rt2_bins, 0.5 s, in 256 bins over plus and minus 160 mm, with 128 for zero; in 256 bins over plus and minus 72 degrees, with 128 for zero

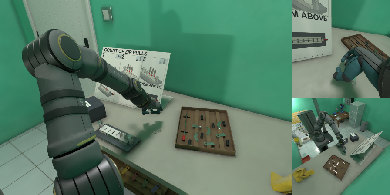R 510 180 45, 18 35 -92, 74 -67 -11, 12, tips 15 22 91, 14 57 91, 6 36 62. Base. Camera -45 -219 507, 70 53 -48, 58 -81 -5

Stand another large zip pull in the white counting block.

0 119 103 127 131 113 67 218 128 128 128 128 128 128 128 128 128 128 128 128
